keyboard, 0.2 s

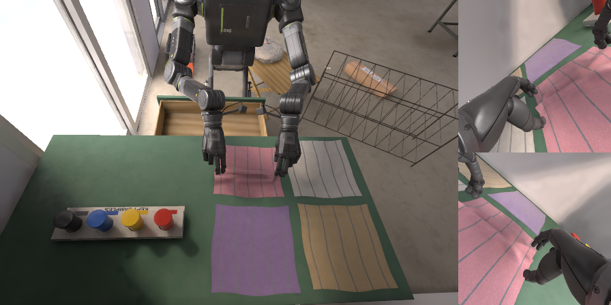R 5 669 395, 4 98 -22, 10 -22 -97, 55, tips 15 12 124, 24 82 125, 6 82 125, -10 40 66, -22 39 59. L 215 667 391, -3 98 -22, 4 22 97, 55, tips 15 -13 124, 24 -83 126, 6 -83 125, -10 -40 66, -21 -39 60. Base. Camera 1529, 5 83 55, 100 -6 0

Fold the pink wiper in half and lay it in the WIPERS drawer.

R> d2 s6 k4 x7 thumb 0 -1 0 middle 0 1 0 ring 0 -1 1 little 1 0 1 L> s7 k5 x9 thumb 0 2 0 index 0 -1 0 middle 0 -2 0 ring 0 -1 0 little -1 0 0
